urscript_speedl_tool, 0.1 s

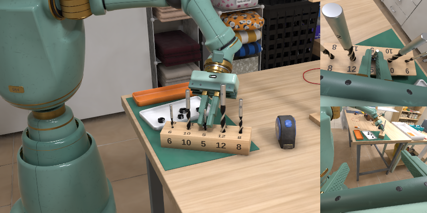R -702 254 1080, 96 27 -9, 1 -38 -93, 110. L 75 485 886, -29 67 -68, -92 1 40, 11. Camera 548, -3 44 90, 100 7 0

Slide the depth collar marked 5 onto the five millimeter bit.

speedl(in_tool([0.000, 0.001, 0.000, 0.00, 0.00, 0.00]), a=5) # right
rq_move(0) # right
speedl(in_tool([-0.013, 0.004, 0.012, 0.00, 0.00, 0.00]), a=5) # left
rq_move(240) # left
